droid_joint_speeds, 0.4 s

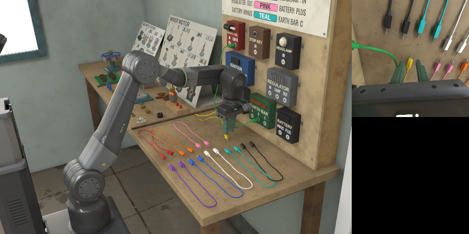R joints -7 44 55 6 83 81, 666 38 855, -3 11 -99, -96 -26 0, 26. Torso joints 261. Base. Camera -46 -1096 1541, 36 83 -42, 91 -42 -6

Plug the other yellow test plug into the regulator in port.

[0.00, 0.01, -0.02, 0.00, 0.01, 0.00, 0.77, 0.000, 0.000, 0.000, 0.000]
